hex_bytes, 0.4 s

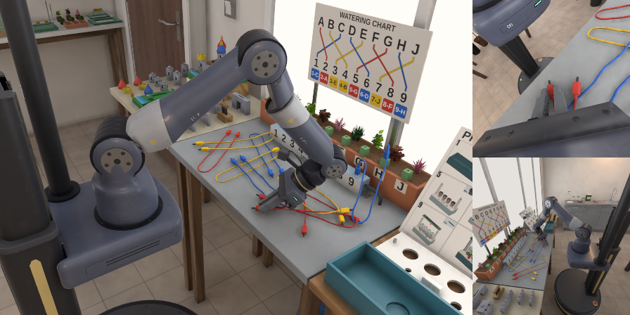R 84 697 872, -72 69 5, 7 0 100, 12. Base. Camera 1532, 1 53 85, 100 -1 0

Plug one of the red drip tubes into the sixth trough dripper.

8408077C27FE7BB7DCFFF800800800
